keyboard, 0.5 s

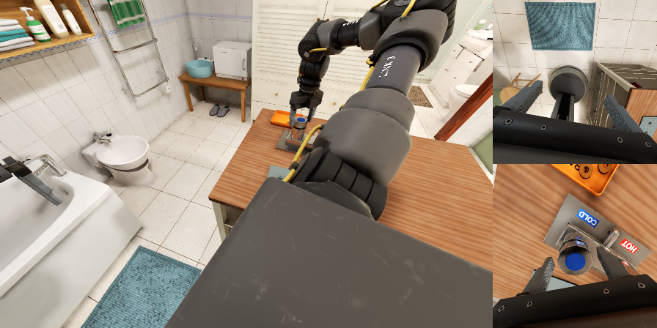R 221 414 646, 0 100 0, 93 0 36, 76. L -354 258 121, 0 100 0, 52 0 86, 110. Base. Head -59 46. Camera 543, 0 72 70, 100 0 0

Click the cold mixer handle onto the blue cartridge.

R> a7 r77 s33
